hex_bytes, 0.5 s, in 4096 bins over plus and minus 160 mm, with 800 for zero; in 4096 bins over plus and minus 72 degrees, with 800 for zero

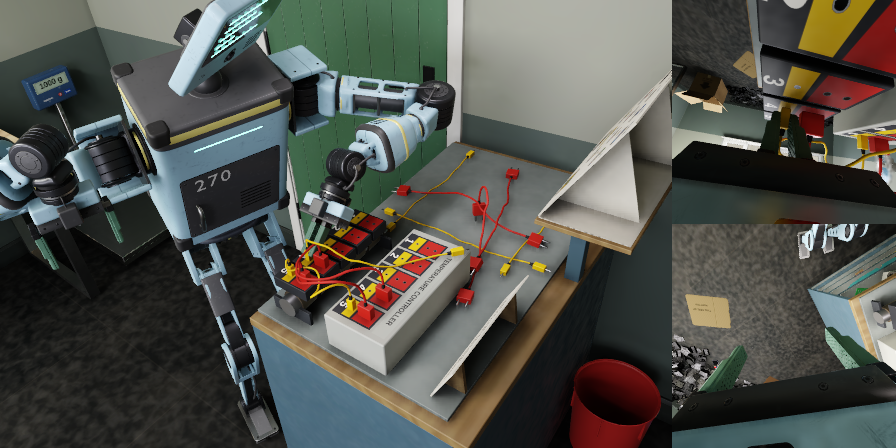R -537 627 821, 0 100 0, 85 0 52, 110. L -149 813 985, -47 69 -56, 77 0 -64, 12. Base. Camera 936, -7 60 80, 99 11 0

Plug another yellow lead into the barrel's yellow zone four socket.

8008008008008008000008087FD7F87FD7F6803C1E800800800
